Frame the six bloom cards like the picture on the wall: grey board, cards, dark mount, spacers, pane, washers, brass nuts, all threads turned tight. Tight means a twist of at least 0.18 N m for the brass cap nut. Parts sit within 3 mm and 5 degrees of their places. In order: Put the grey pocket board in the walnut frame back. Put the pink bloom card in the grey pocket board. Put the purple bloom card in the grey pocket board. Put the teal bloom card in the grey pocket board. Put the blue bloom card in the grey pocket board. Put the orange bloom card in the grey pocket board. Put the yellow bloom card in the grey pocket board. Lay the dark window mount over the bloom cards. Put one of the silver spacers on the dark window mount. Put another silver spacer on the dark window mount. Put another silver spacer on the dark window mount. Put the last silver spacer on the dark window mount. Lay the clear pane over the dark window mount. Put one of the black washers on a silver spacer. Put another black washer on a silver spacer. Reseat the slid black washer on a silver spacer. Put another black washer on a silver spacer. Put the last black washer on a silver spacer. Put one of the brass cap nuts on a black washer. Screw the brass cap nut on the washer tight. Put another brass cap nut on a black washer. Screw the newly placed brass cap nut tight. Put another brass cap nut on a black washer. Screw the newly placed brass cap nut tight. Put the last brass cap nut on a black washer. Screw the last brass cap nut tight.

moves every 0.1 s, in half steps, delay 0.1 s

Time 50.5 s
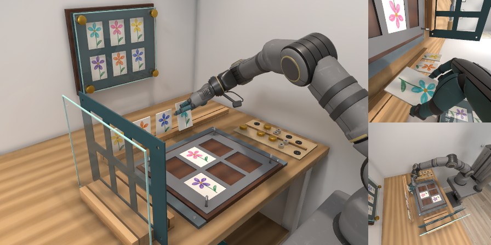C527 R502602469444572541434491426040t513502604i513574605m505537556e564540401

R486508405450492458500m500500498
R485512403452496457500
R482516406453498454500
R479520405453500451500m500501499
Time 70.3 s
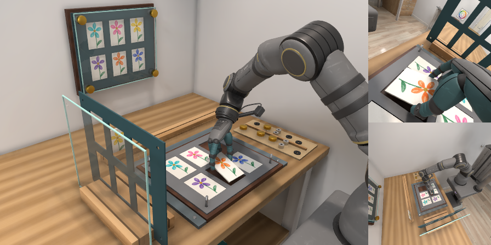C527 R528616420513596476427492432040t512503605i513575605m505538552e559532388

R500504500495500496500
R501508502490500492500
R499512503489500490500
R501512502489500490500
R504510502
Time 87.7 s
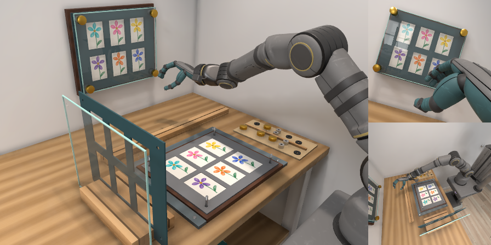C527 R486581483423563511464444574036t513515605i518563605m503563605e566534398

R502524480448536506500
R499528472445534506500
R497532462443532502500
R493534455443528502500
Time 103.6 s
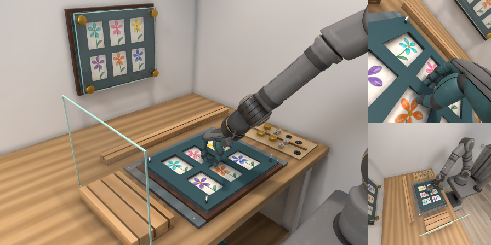C527 R522619427498600499432499573021t512521605i518555606m503555605e591517385

R501494502t500498500i500503500m500503500
R501480502t500496500i500506500m500504500
R501464502t500497500i500505500
R500458500
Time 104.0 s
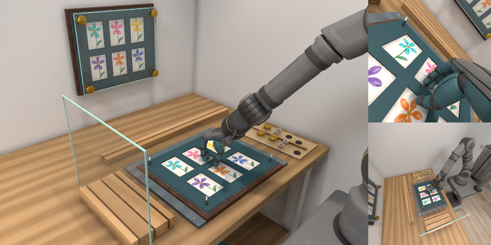C527 R522618427498600499432500573028t512519605i518559606m503559605e591516383

R498462501i500501500m500501500
R498474501
hold
hold
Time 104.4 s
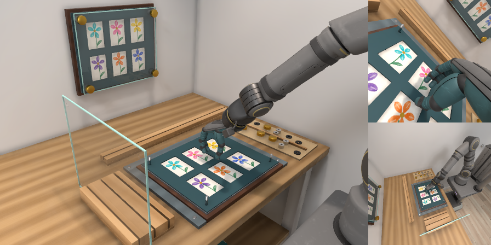C527 R522612427498600499432499574030t512518605i518561606m503560605e593514379

Rt500501500
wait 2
Rt500499500i499501500
Rt500493501i499508501m500492495
Rt500483501i497518501m501479480
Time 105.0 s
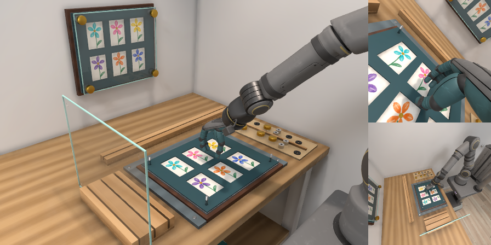C527 R522612427498600499432499573032t512517605i517563606m503559604e593514379

Rt500476499i496524498m501479468
Rt500478498i496519497m502487468
Rm501495480
hold
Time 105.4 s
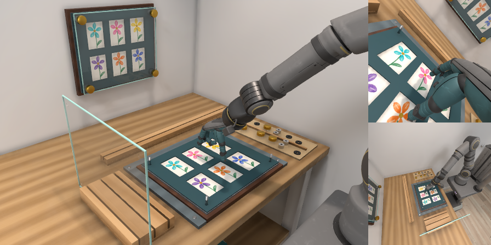C527 R522612427498600499432499573055t512494604i513587605m505538571e593514379

Rm500499495
Rm500500496
R519500519501504497500t500510501i500495501
R550500551501512494500t501516501i500489501m500500498
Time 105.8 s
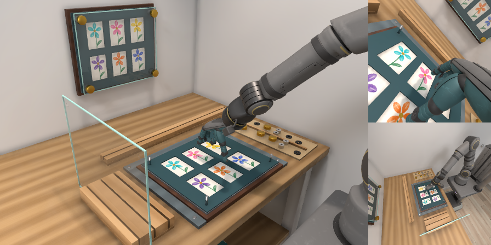C527 R522612428498600499432500574057t512492604i513587604m505537563e593514379

R581500582502520492500t501515501i500489501
R601500600501524490500t500513500i500488500
R610500602501526490500t500513500i500488500
R616498600500524493500t500513500i500488500
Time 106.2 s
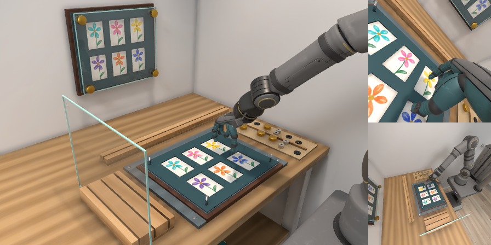C527 R536612442503600499442502581031t513510604i513572605m505536562e598515382

R618498596501522494500t500505500i500488500
R620498595501520497500t500502500i500495500
R620500595502520499500t500501500i500495500e567526529
R622500594501518502500t500503500e574532532
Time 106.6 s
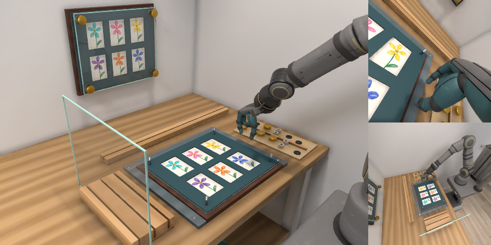C527 R555612458505600499452503588020t513517604i513562605m505536562e606518386

R623502593502518503500t500502500i500496500e578538532
R623504593500518504500t501514497i502485497m500500498
R616510588501516506500t500503499i500496499m500501500
R604520581501514506500t499499500i499503500m500500501
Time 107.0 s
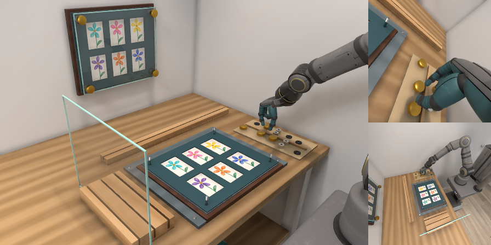C527 R572612471503600499460502591008t513524603i514553604m505536561e616523390

R578528562502512503500
R546532537
R519528516
hold
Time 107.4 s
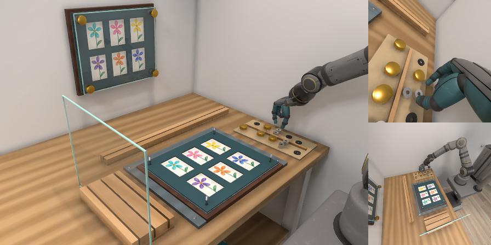C527 R584617481500600500465500594014t512520604i513559605m505536563e624530395

R501508502501500502500
hold
hold
hold
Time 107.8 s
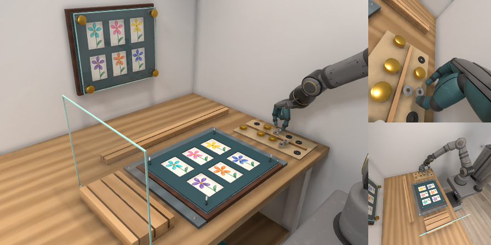C527 R585618481499600500465500594015t512520604i513559605m505536563e624531396

hold
hold
R497500499
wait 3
R498506501
R497514499
R497520499
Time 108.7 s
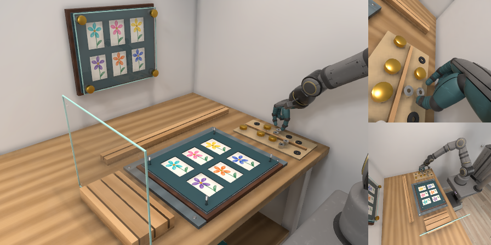C527 R585619481499600500465500594015t512520604i513559605m505536563e624531397

R499522498
R500518500
hold
hold
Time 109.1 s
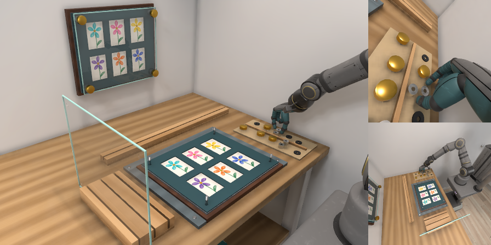C527 R584622481499600500465500594015t512520604i513559605m505536563e623531398

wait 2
Rt500504500i500496500
hold
Rt500504500i500496500
Rt500504500i500496500
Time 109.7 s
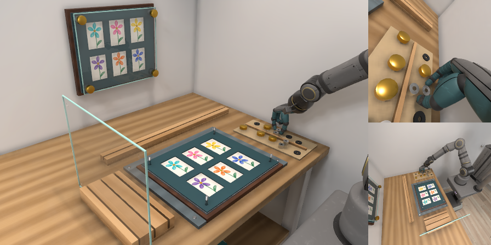C527 R584622481499600500465500594011t512522604i513556605m505536563e623531398

Ri500496500
R500496500t500503500i500496500
R496474500t500499500i500499500
R486454499499500498500t501504499i501495499m500500499
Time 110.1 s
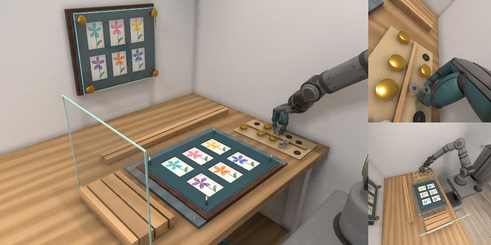C527 R584622481499600500465500594007t513525604i513553605m505536563e623531398

R445448494499498498500t501509497i501491497m500500497
R400458486498494497500t501512496i502490496e454478502
R363468479497492499500t501512496i502489496m500500497e435480512
R345474473497492499500m500500497e425484516
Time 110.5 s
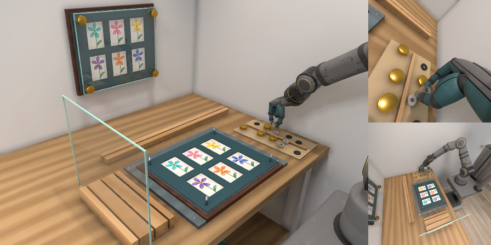C527 R578615480500600500464501593005t513526604i513551605m505536560e620528396

R340476469500492500500t501507498i501493498e421488516
R339478468500492500500t500503500i500498500m500500497e421494516
R344478467501492502500t499493503i498507503m500500505
R387484476501494502500t499497503i499503503
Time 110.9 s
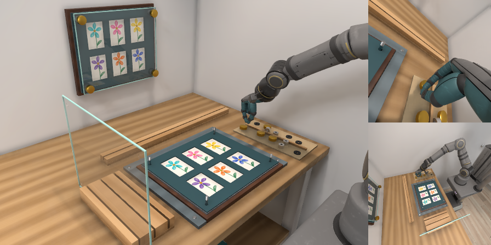C527 R552611475501600499460502592000t513534602i515544603m505536557e608526399

Rt499499502i499501502
Rt500503501i500496501
Rt500505500i501494499
Rt500505500i501495499
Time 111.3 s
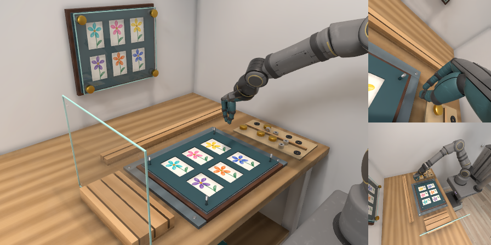C527 R538609472500600499458501591000t512532605i513547606m505536563e601526400

Rt501504499i501495499
R507498503497512499500t500500499i500499499
R516496507493528497500t500493500i499506500
R525496510492544495500t500487500i499514500
